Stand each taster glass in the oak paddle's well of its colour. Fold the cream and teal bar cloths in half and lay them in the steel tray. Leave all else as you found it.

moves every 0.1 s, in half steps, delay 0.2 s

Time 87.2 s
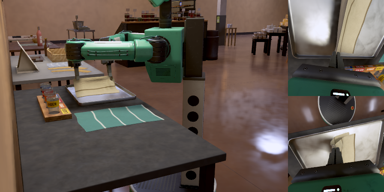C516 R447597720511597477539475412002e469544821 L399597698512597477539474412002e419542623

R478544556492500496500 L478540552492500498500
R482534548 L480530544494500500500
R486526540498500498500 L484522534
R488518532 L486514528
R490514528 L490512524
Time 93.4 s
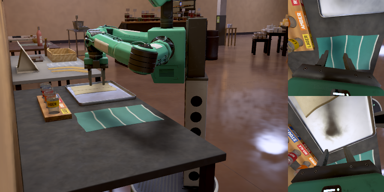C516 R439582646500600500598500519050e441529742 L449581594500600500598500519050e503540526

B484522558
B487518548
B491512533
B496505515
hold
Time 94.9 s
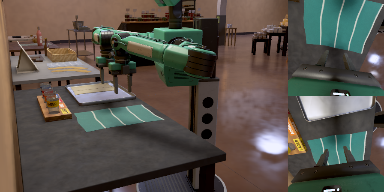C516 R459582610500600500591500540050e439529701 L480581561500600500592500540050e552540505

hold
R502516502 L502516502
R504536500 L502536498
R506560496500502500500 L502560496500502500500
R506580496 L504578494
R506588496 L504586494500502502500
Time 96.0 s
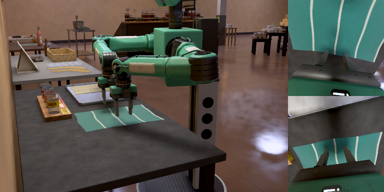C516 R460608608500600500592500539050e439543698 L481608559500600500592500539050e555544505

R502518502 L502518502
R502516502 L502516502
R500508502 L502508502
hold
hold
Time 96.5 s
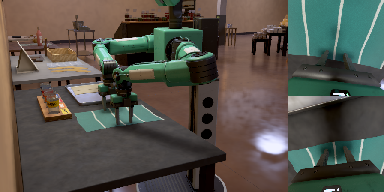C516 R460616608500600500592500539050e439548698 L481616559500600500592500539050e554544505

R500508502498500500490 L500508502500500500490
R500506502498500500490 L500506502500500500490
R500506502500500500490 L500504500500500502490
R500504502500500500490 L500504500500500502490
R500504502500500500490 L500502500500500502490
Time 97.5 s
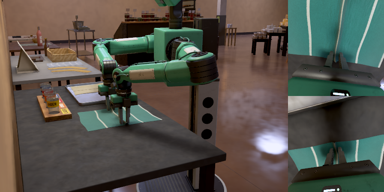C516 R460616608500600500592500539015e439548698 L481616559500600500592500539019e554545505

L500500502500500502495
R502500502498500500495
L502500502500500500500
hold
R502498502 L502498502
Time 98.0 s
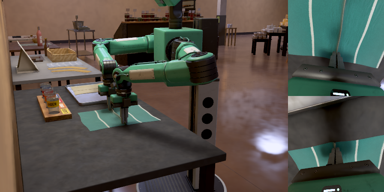C516 R460616608500600500592500539002e439548698 L481616559500600500592500539003e554544505

R502486502 L502486502
R500470502 L502470500
R502446504 L502446502
R502426504 L502426502
R502412502 L500412502
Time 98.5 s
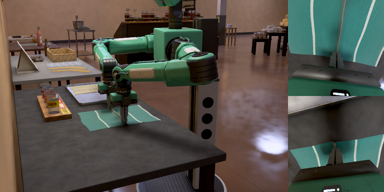C516 R460613608500600500592500539002e439546698 L481613559500600500592500539002e555544505

R502408502 L500408502
R502406502 L502406502
R502404502 L502404502
R502406504 L500406502
R502410504 L500410502
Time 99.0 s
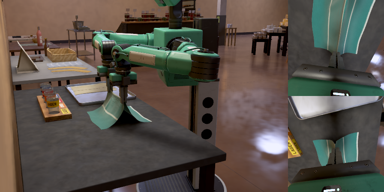C516 R460590608500600499592500539002e439534699 L481589559500600500592500539002e556542505

R500422502e506478498 L500422502e480478500
R502438502e508470494 L502438502
R502462502 L502460502
R502478502 L502480502
hold
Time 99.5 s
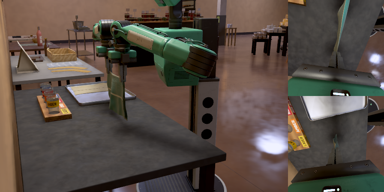C516 R460568608500600499592500539002e441523699 L481567559500600500592500539002e551538505

L500496502
hold
hold
hold
hold
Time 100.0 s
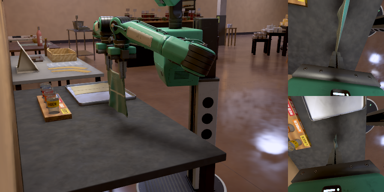C516 R460565608500600500592500539002e441521699 L481564559500600500592500539002e550537506

hold
hold
hold
hold
R504498508500502500500 L500498506498502500500
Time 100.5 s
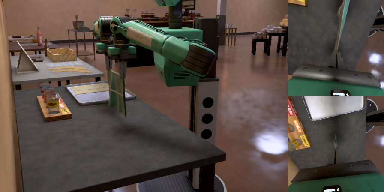C516 R460565608500600500592500539002e441521699 L481564559500600500592500539002e550537506

R506498514500506500500 L494498508498506500500
R508498520500512500500 L488498512500512500500
R510498526500518500500 L482498516500516500500
R516498536502524500500 L474498524500524500500
R522498546502530500500 L466498532500532500500
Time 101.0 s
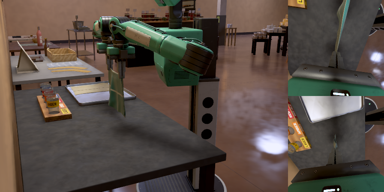C516 R461565610500600500594500534002e441520701 L479565560500600500594500534002e548536506

R522498548500534500500 L460498538500534500500
R524498548500536500500 L460498540498534500500
R526498544500536500500 L460498542498536502500
R526498542500534500500 L460500542500536502500e444476516
R524498540500534498500 L460500544500534500500
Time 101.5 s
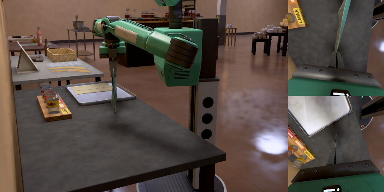C516 R466565622500600500600500505002e439518710 L469565568501600500600500506002e534531508

R524498538500536498500 L460498548500534500500
R524498536502536500500 L460498552500536500500
R524500532502536500500 L460498552500536502500
R522500530500536500500 L462498554500536502500
R522498530500536500500 L464498556500534500500
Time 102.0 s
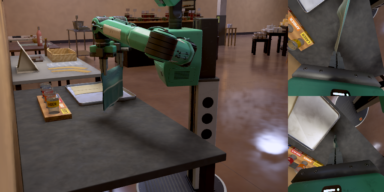C516 R472565632500600500596500471002e439515718 L457565581501600500596499471002e517525513

R520498528500534498500 L464498558500534500500e438484536
R520500526500534498500 L464500560500536502500e440486538
R518500524502536500500 L466500562500536502500e440490540
R518500520502536500500 L468500562500534500500
R516500518500536500500 L468500564500534502500
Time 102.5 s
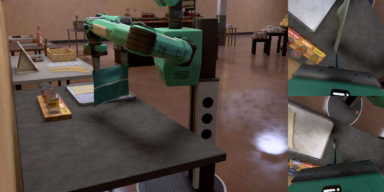C516 R477565639500600500581500441002e440511724 L446565596500600500580500441003e500521522

R514504516500534500500 L470502566500536502500
R512506514500534498500 L472506566500536502500
R510508514500534498500 L472508564498534502500e448498552
R502512522498528498500 L474512564496528500500e448496556
R496518532496522498500 L476518566496520498500e448500560
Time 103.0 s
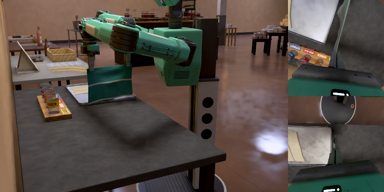C516 R481566643500600500556500417002e441507726 L437566614500600501555500417003e483521535

R490528548492512496500 L476530566494512498500
R482540558490502494500 L476540564490504498500
R478546560490500494500 L476546560488498496500
R478550558488500496500 L478550556488498496500
R478552556488498496500 L478550552488500498500e460514572
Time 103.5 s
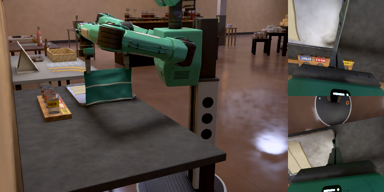C516 R478573653502600495541494409002e440512740 L430573631503600495540494409003e469521552

R480552556490498494500 L478550552488500498500e462516576
R478552556490500494500 L478550552488500496500e464522578
R478552554488500496500 L478550552490500496500e468526576
R478554554488498496500 L478552552490498498500e472530578
R478552554490498496500e542550590 L478550552490500498500e476530580
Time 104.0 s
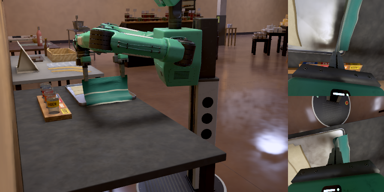C516 R471588668508598484540482410002e442528765 L423588647508598483540482410003e458526573

R478552556490498496500e550546586 L478552552490500496500e480532582
R478552554490500496500e552544580 L478550552490500496500
R478552552490500496500e554542576 L480548550488500498500
R478546550490498496500e556536566 L480542548490500498500
R482536544494498498500e546524550 L482534540
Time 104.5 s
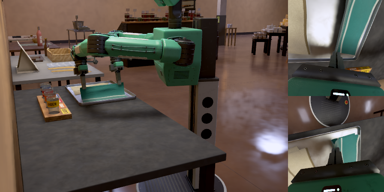C516 R465602683512596474539471412002e454541789 L416602662513596474539471413003e452534595

R484524536 L484522534
R488516530 L488516528500502502500
R490512524 L490510524
R496508514 L496506514
R500502504
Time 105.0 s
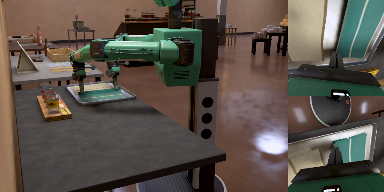C516 R460612695514594469539466414002e465546802 L411611673514594469539466414003e451541613

hold
hold
hold
hold
R504498498 L502498496
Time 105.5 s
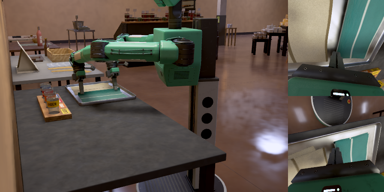C516 R459613697514594469539466414002e467547804 L410612675514594469538466414003e451542615

R504498494
hold
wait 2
R502496500500500500524 L502496498500500500523
L502494498
R502494498 L502492498
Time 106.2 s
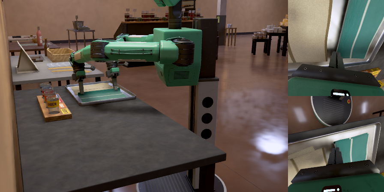C516 R459613696514594469539466414002e467547803 L410612675514594469538466414003e451542615

R502490498 L504490498
R502476498 L504478498
R502460498 L502460498
R504436498 L502434498e502464502
R502414498502500502540 L502414498502498502540e504452494
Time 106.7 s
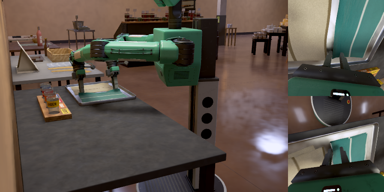C516 R459610696514594469539466414026e467546804 L410610675514594469538466414026e451541614

R502404500512500506540 L504404498512498506540e502450474
R504402498522500510540 L504402496522500510540e504452448
R504402494528500512540 L502402494528500512540e506454440
R502402496528500512540 L502402498528500510540e510460444
R502412498524500510522 L502410500524500510520e510466456
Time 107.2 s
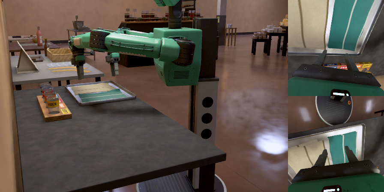C516 R459587697510597477540475412067e464534801 L410587675509597477540476412069e452528607

R502426500520500508500 L502426502520500510500e510474462
R502448500516500506500 L502448500514500506500
R502470498510500504500 L502470498508500502500
R502488500 L502488498
hold
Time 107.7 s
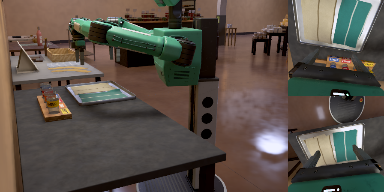C516 R459566697500600498541498409110e459516790 L410565675500600498541498409109e454518595

hold
hold
hold
hold
R502500496
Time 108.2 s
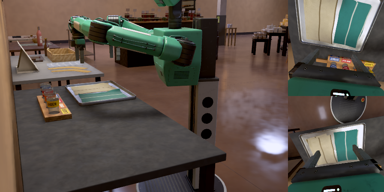C516 R459564697500600500541500409110e459515789 L410564675500600500541500409109e455518594

L504498496
hold
hold
hold
hold
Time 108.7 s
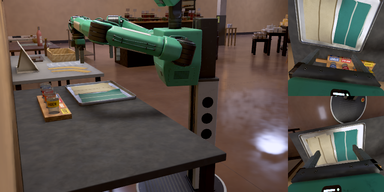C516 R459564696500600500541500409110e458515788 L410564674500600500541500409109e455518594

hold
hold
hold
hold
hold
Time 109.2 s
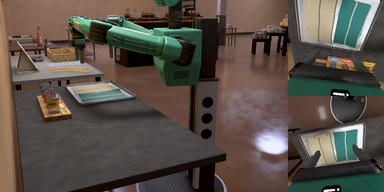C516 R459564697500600500541500409110e458515789 L410564674500600500541500409109e455518594

hold
hold
hold
hold
hold
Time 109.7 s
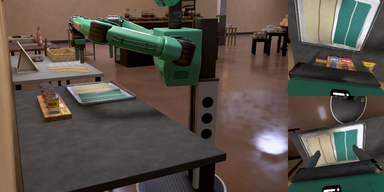C516 R459564697500600500541500409110e458515789 L410564674500600500541500409109e455518594

done
